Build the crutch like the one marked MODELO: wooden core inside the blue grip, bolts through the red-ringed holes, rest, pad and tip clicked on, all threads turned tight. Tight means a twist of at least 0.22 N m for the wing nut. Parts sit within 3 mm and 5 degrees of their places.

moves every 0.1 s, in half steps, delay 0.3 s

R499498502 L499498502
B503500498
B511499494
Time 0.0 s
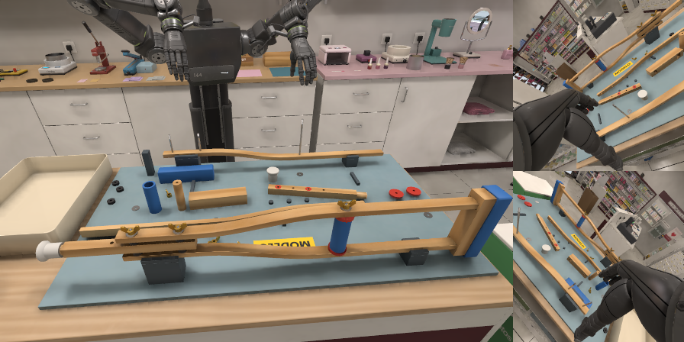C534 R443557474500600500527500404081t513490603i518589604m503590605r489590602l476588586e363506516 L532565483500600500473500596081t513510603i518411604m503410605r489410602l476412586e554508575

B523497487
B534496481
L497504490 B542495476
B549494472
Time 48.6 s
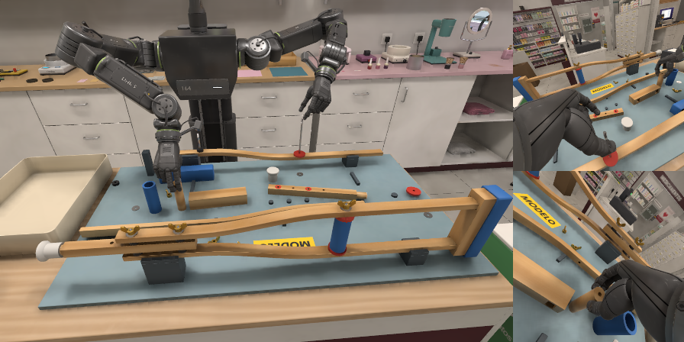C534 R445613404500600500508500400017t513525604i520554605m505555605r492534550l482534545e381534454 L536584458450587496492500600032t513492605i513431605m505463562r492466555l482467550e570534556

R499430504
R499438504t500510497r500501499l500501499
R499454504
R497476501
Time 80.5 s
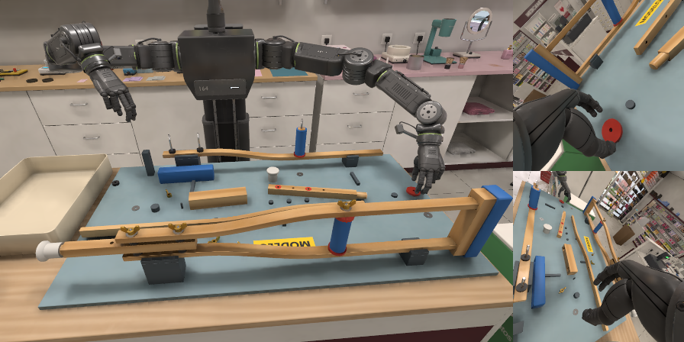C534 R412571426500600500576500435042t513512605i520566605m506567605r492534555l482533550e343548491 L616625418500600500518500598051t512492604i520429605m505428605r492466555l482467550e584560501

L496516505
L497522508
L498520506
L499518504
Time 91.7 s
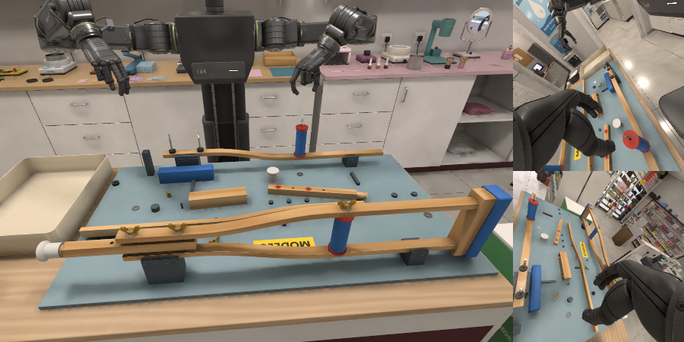C534 R413553426500600500576500435042t513512605i520566605m506567605r492534555l482533550e344531490 L535565458500600500594500533048t512491604i520431605m505431605r491466555l482468550e592535528

R499442502e501444498 L499442502e499442497
R499444502e501444498 L499444502e499444497
R499446502e501446498 L499446502e499444497
R499450502e501446498 L499450504e501446498
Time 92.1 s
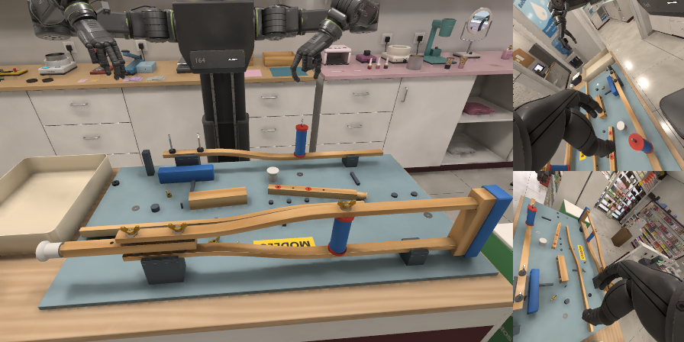C534 R412543426500600500576500435042t513512605i520566605m506567605r492534555l482533550e344522490 L535556458500600500594500533048t512491604i520431605m505431605r491466555l482468550e592526528

R499458502e500450500 L499458504e500448500
R499472502e500462500 L501470504e500462500
hold
hold
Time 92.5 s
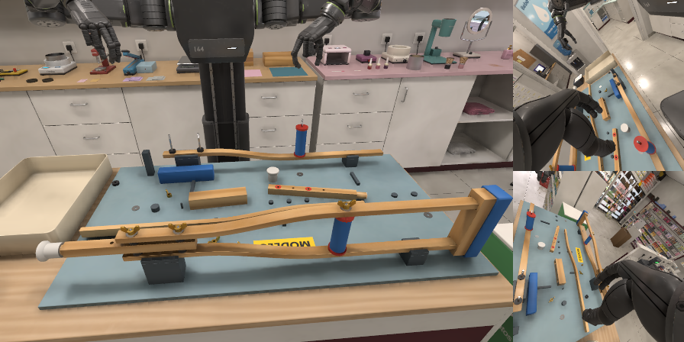C534 R412534426500600500576500435042t513512605i520566605m506567605r492534555l482533550e344512490 L535546458500600500594500533048t512491604i520431605m505431605r491466555l482468550e592516528

L499498502
hold
hold
hold
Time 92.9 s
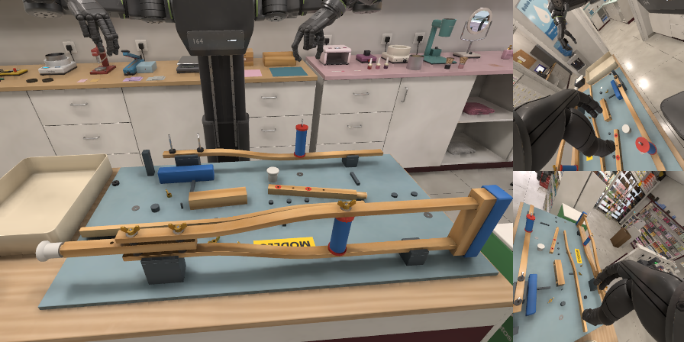C534 R412531426500600500576500435042t513512605i520566605m506567605r492534555l482533550e343507491 L535543458500600500594500533048t512491604i520431605m505431605r491466555l482468550e592512528

hold
R501498504 Lt500501500i500498500m500499500
Lt500507501i500492501m500495501r500502507l500501503
Lt500514500i499485500m499488501r499495529l501501517
Lt500517499i498485499m498483500r498468545l498485536
Lt500513498i498489498m498485499r497444537l493456536
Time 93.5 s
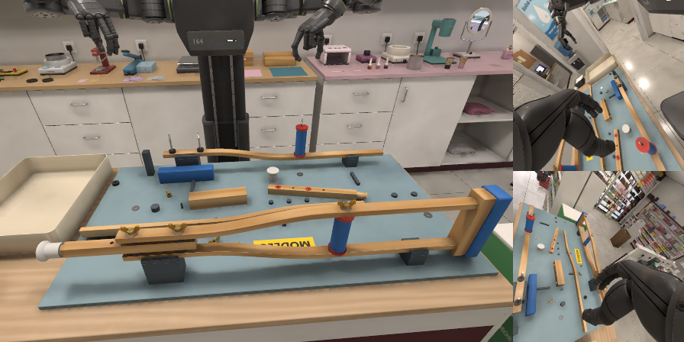C534 R413531426500600500576500435042t513512605i520566605m506567605r492534555l482533550e343507491 L535543458500600500594500533049t512492604i520430605m505430605r491466556l482468550e592512528

Lm499491499r499455518l492447518
Li500497499r501474502l496464501
Lr501489498l500482494
hold
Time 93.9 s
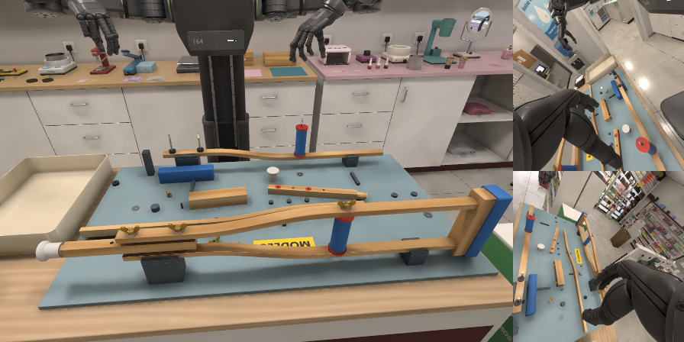C534 R413531426500600500576500435042t513512605i520566605m506567605r492534555l482533550e343507491 L535543458500600500594500533081t512509604i518413605m503412605r488427604l478441592e592512528

Ll501495498
Ll500498499
hold
hold
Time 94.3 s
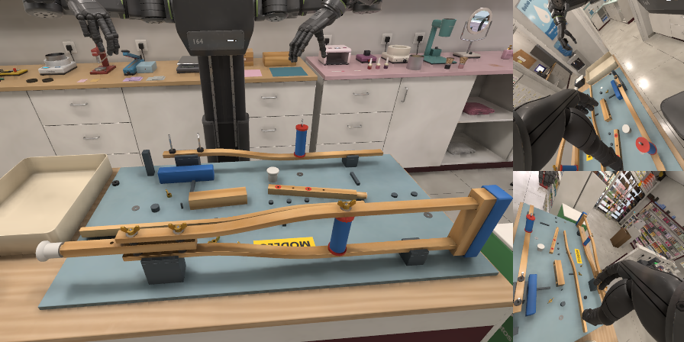C534 R413531426500600500576500435042t513512605i520566605m506567605r492534555l482533550e343507491 L535543458500600500594500533081t512511603i518411604m503411605r490410602l476413586e592512528

R489514502 L498516495499494497500t500496501i500508501m500504500r500504500l500503502
R478534501 L495536485496486494500t500491501i500514501m500510500r500510500l500507504
R466558500 L491562473493476489500t500487501i500515501m500512500r500512500l501509504
R456576499 L487578465490468486500t500486500i500513500m500512500r500511500l501510504
R447590500 L485592458487462484500t500488500i500513500m500512500r500512500l500509502
R441600498 L482600455485460484500t500488500i500505500m500512500r500512500l500509501
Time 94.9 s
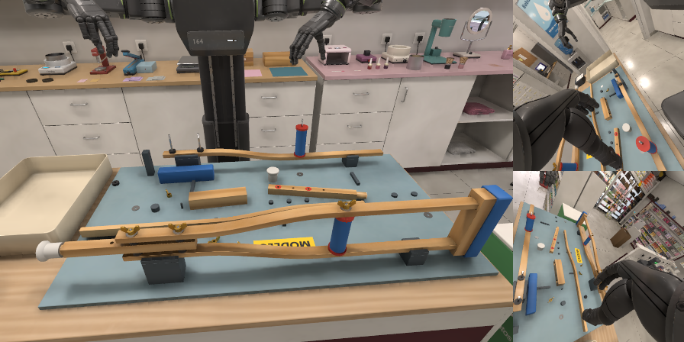C534 R411533426500600500576500435042t513512605i520566605m506567605r492534555l482533550e343508492 L535545457501600499593499536077t512507604i518419605m503415605r490414602l476415588e592512528

R439604499 L483604453485458484500t500494500i500505500m500507500r500510500
R439606499 L484606451485458484500t500495500m500505500r500505500l500506500
R445598499 L484606451485458484500t500501500i500501500m500501500r500503500e482510427
R451588499 L484606451485458482500t501487498i500507499m500504499
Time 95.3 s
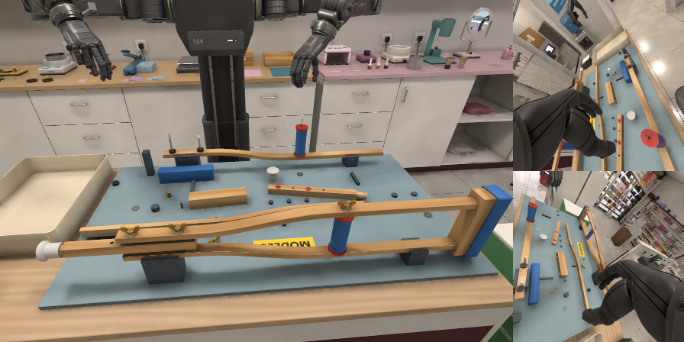C534 R403547425500600500576500435042t513512605i520566605m506567605r492534555l482533550e340513498 L533560450511599495583494555046t512491604i518434605m503431605r490430602l477428592e592513524

R460568498 L484606451483458481500t500499500i500501500m500502500
R470550500 L484606450483458481500t501489498i500506499m500504499
R482530502 L484606450483458483500t500504501i500497501m500500501
L484606450483458483500
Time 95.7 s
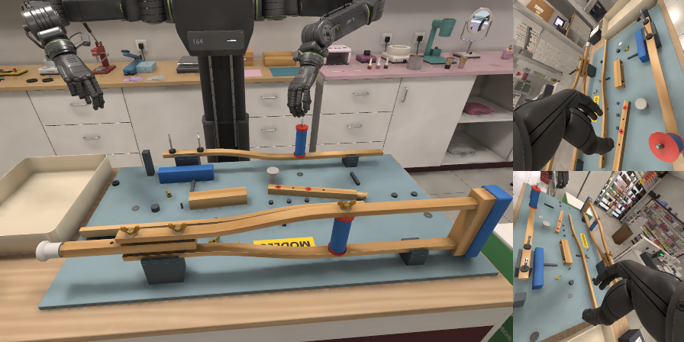C534 R394564425500600500576500435042t513512605i520566605m506567605r492534555l482533550e338517503 L531578441522597491567492574037t512486604i518437605m503435605r490436602l477434592e589515513

L484606450483456483500e434570408
L484606451485458484500t500502500i500499500
L484600451485460484500
L486592457487464484500
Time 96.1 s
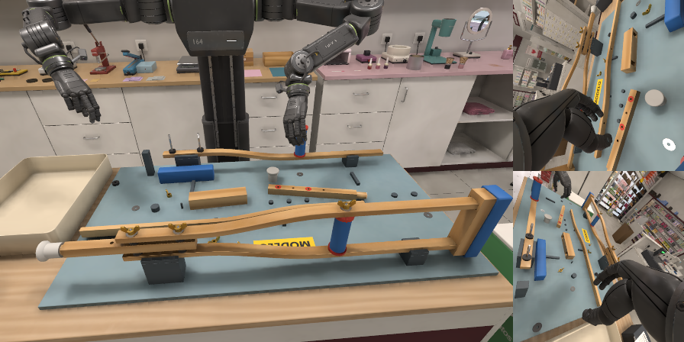C534 R389571425500600500576500435042t513512605i520566605m506567605r492534555l482533550e337518504 L529596432534593490546493589033t513483604i518438606m503437605r490436602l477434592e582523497

L490574464488470487500
L492556474491476490500
L497532486494486494500
hold
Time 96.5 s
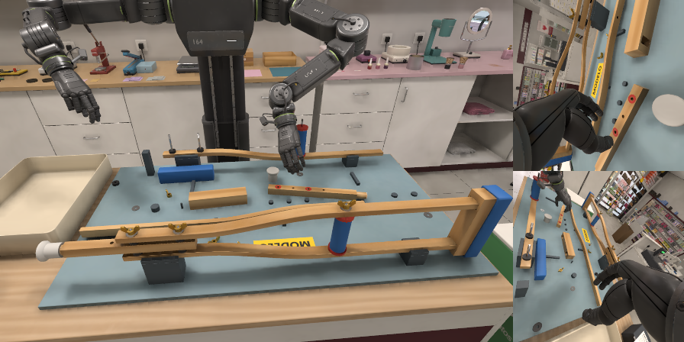C534 R389571425500600500576500435042t513512605i520566605m506567605r492534555l482533550e337518504 L526614424545589492523497597036t513485604i518437606m503437606r490436602l477434592e569536484

L500502500
L501500503
hold
hold
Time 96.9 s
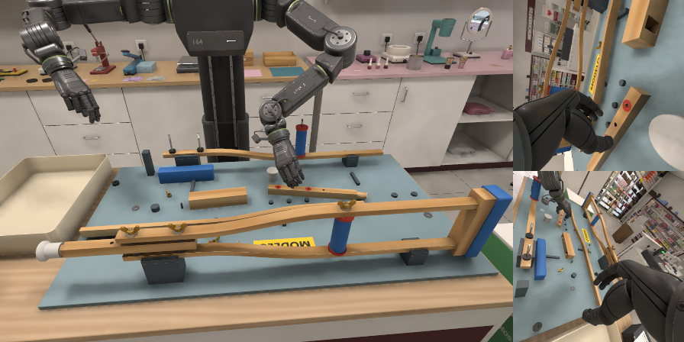C534 R389571425500600500576500435042t513512605i520566605m506567605r492534555l482533550e337518504 L525621421550586494513500599036t513485604i518437606m503437606r490436602l477434592e562542480

hold
hold
R504498501 L504500501
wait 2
R503498503
L501498503
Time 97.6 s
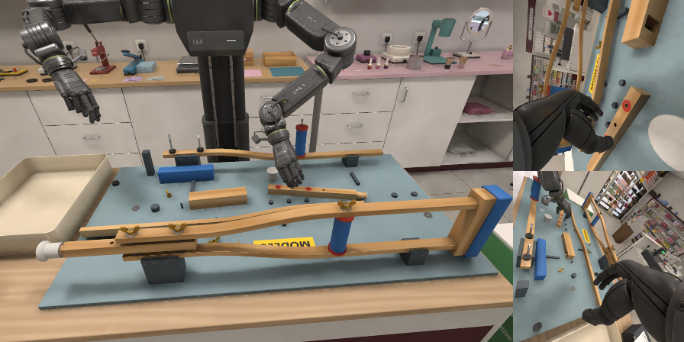C534 R390571425500600500576500435042t513512605i520566605m506567605r492534555l482533550e337518504 L525621421550586494513500599036t513485604i518437606m503437606r490436602l477434592e562543480

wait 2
L501516503e491504495
L501532503
L499542502
L499536502499498502500
L501530503
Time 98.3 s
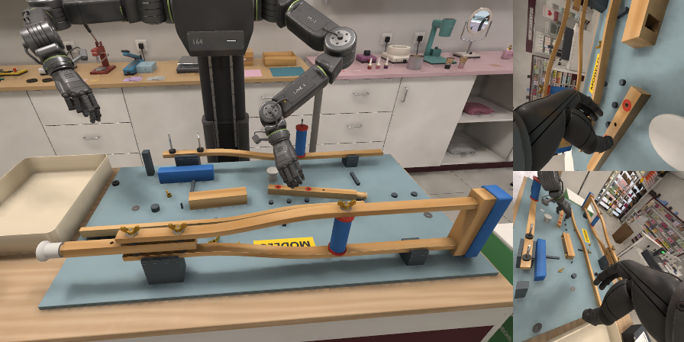C534 R390571425500600500576500435042t513512605i520566605m506567605r492534555l482533550e337518504 L526622421550586494513500599036t513485604i518437606m503437606r490436602l477434592e562543480

L501524503
hold
hold
L501500503
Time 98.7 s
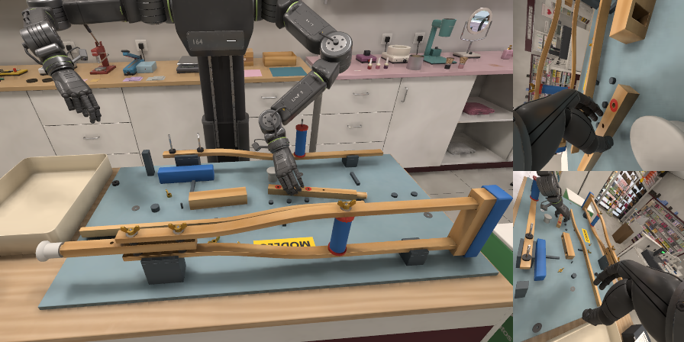C534 R390571425500600500576500435042t513512605i520566605m506567605r492534555l482533550e337518504 L525628420550587494512500599036t513485604i518437606m503437606r490436602l477434592e560546480

Lt500497500i500504500m500504500r500503500l500503500
Lt500492500i500509500m500509500r500509500l500509500
Lt500488500i500512500m500511500r500512500l500512500
Lt501488497i500507498m500504498r500507500l500507500
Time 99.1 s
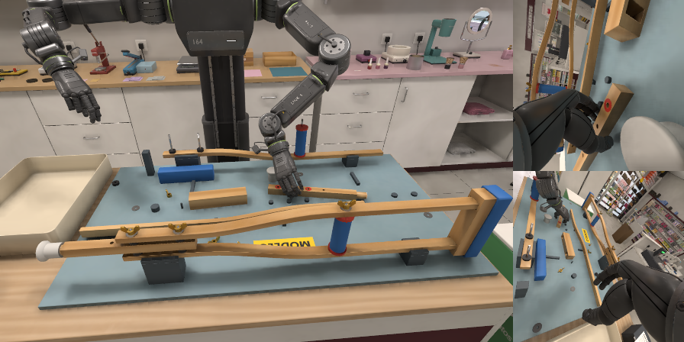C534 R390571425500600500576500435042t513512605i520566605m506567605r492534555l482533550e337518504 L525630421549587494512500599035t513485604i518437606m503437606r490436602l477434592e559547480

Lt503472488i499515494m500507496r500505500l500505500
Lt506458474i499523489m501512494r500507498
Lt507457471i499526487m501514494r501509497
Li500528487m501515494r501509496l500502500
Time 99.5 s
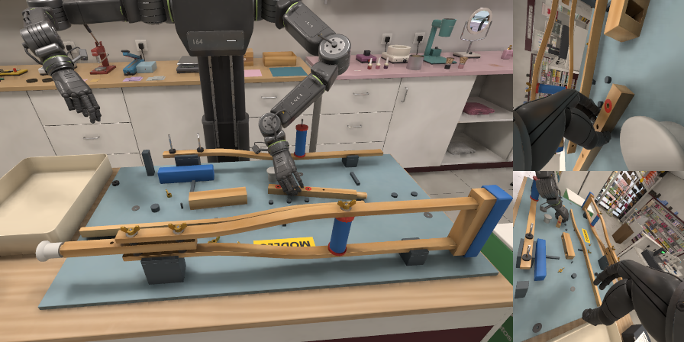C534 R390571425500600500576500435042t513512605i520566605m506567605r492534555l482533550e337518504 L525630421549587494512500599018t513476604i518445605m503445605r490446603l477445592e559547480

Li501529486m500516494r501508497
Lt504459472r501506498
Lm500516493
Lt503461475i500529486m501515493r501505499
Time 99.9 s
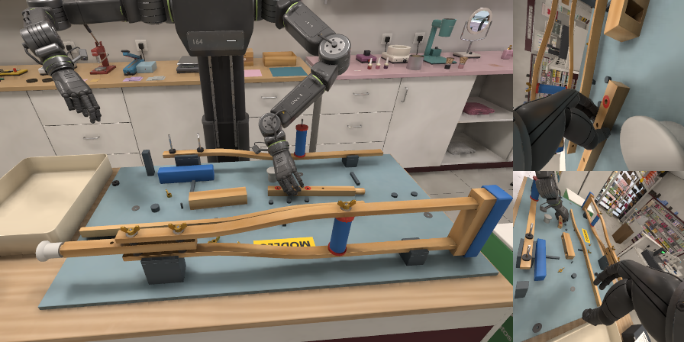C534 R390571425500600500576500435042t513512605i520566605m506567605r492534555l482533550e337518504 L525630421550587494512500599015t515473603i517445605m504445605r490449601l476448592e559547480

Lt502463478i500527488m502513494r500504499
L501488503t501466481i500525489
L499468502500502500500t500467482m501512495
L494450506500508500500t500468483i500524490
